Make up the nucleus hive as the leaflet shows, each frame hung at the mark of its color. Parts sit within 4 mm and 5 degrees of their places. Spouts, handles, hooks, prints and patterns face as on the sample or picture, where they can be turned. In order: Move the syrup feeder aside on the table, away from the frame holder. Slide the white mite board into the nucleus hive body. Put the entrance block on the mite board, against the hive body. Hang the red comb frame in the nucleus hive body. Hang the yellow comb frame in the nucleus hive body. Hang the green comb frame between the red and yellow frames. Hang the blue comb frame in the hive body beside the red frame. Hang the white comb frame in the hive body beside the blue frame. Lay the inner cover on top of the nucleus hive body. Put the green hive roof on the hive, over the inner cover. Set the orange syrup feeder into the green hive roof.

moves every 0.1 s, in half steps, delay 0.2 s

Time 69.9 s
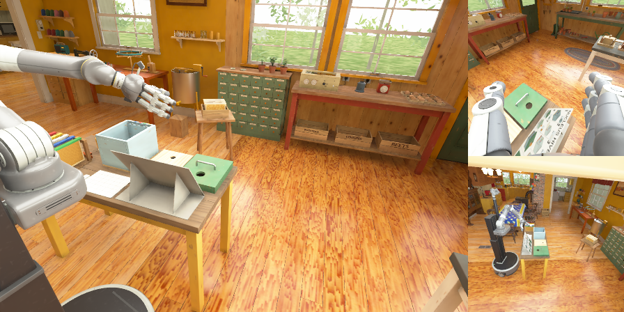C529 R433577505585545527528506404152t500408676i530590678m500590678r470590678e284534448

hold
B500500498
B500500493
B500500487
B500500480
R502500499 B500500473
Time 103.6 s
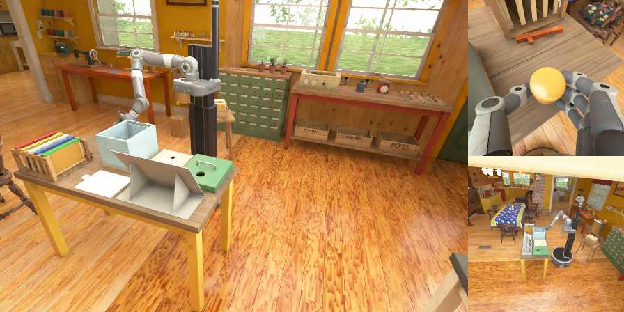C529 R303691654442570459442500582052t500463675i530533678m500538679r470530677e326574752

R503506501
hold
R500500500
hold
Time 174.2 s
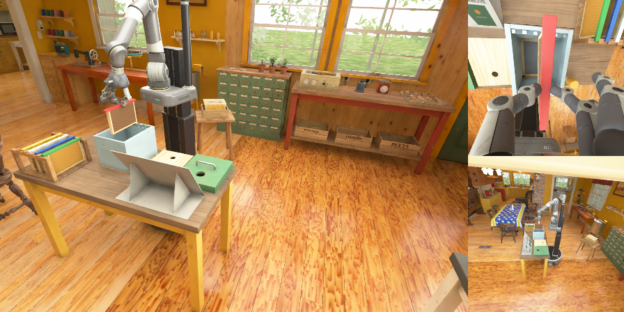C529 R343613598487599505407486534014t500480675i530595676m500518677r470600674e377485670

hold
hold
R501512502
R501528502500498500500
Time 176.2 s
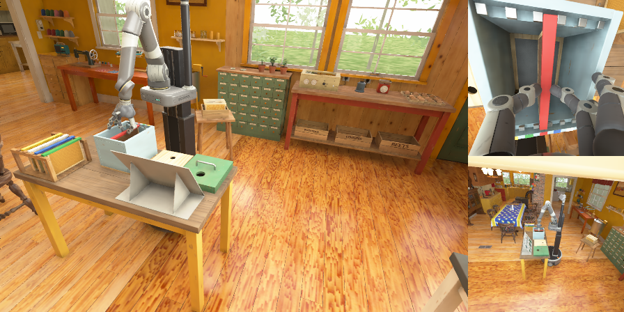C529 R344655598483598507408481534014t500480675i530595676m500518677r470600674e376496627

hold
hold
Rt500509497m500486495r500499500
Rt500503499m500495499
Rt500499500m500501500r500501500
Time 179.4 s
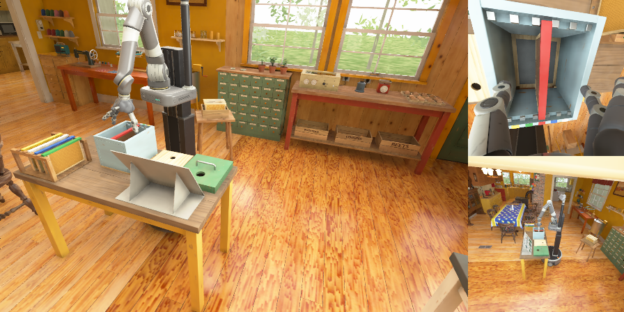C529 R344648599483598507408481534147t500415679i530624657m500585680r470625657e377493635

Rt500490496
Rt500491495
Rt500491495
Rt500490495
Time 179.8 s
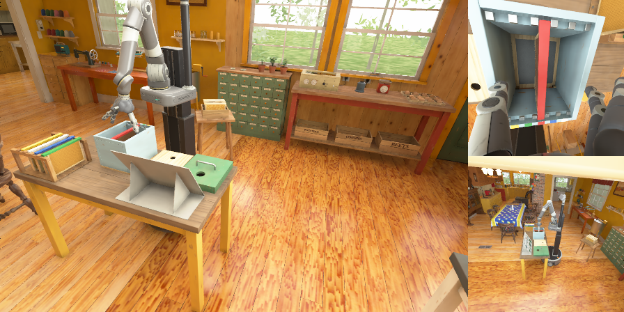C529 R343648599483598507408481534152t500412678i530624657m500590678r470625657e377493635

Rt500489495
Rt500488494
Rt500488494
Rt500487494
R502500495t500501498m500494500
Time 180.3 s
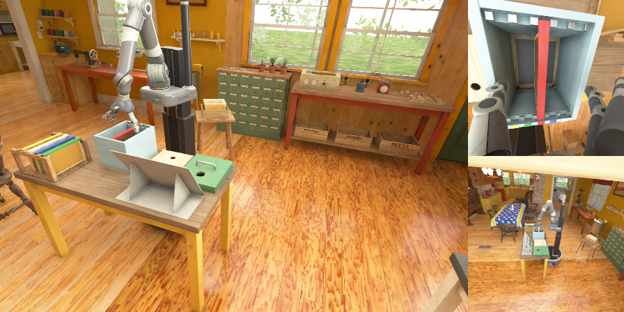C529 R343648599483598507408481534152t500411677i530624657m500590678r470625657e377493635

R496494488t500509499m500488500
R487488482t500510499
R473484478499500498500t500511500m500490499
R465482475t500508500m500490500
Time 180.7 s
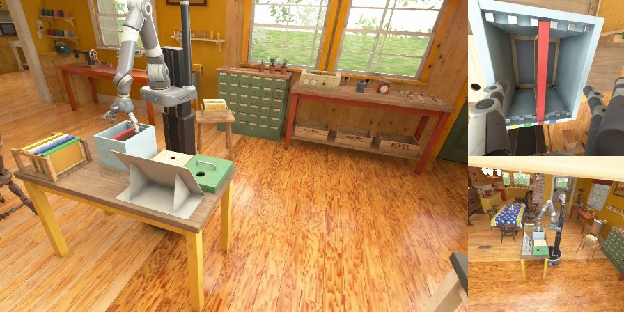C529 R343647598482598507408481534147t500413676i530624657m500584679r470625657e377493635

R458478470499500498500t500507500m500489500
R451476464498500496500t500506500m500489500
R442472460t500507500m500489500
R434472457498498496500t500507500m500489500
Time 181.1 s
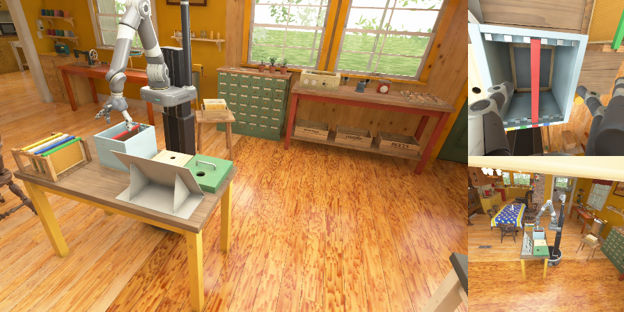C529 R335643592484598506408483534123t500424676i530624657m500570679r470625657e373493636

R429474457t500508500m500489500
R426478459498500496500t500508500m500489500
R422482461498500496500t500509499m500489498
R420486464498500496500t500509499m500488493
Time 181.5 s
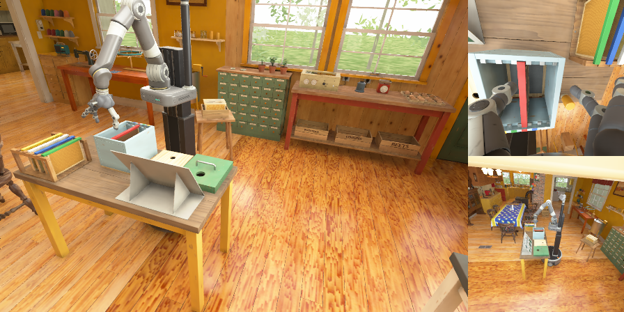C529 R321637583486599505407485533102t500432676i530624657m500557678r470625657e367494633

R419490467498500496500t500509500m500488488
R417494472498500496500t500509500m500487484
R413502479498500496500t500509500m500489488
R411508484498500496500t500510497m500490494
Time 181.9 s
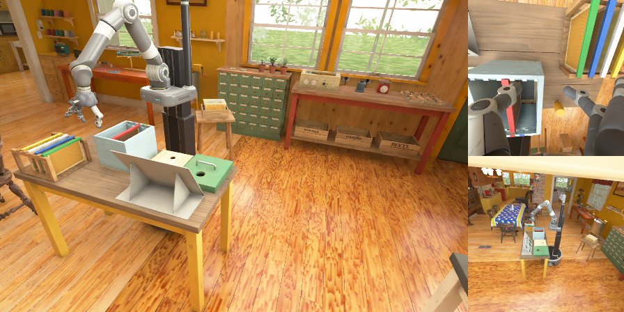C529 R303634575490599504406489533077t500441676i530624657m500541672r470625657e358499628

R412514490498500496500t500512490m500491498
R414518494496500497500t500512486m500494500
R413520496496500497500t500512485m500495500
R413522501t500510490m500497500
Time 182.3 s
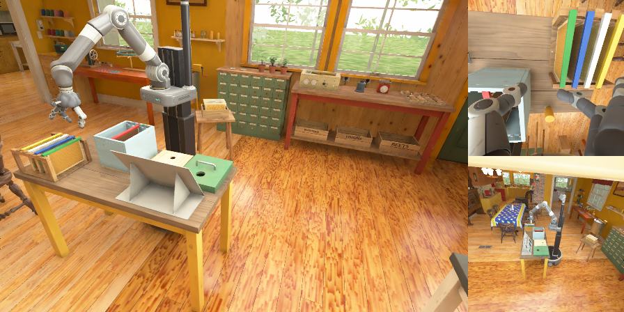C529 R284636572494600504406493533051t500453673i530624657m500528660r470625657e346506622

R415526504497500499500t500508495
R416528506497500499500t500506499
R416528511499500498500t500505500m500499500
R419530512499500498500t500506501
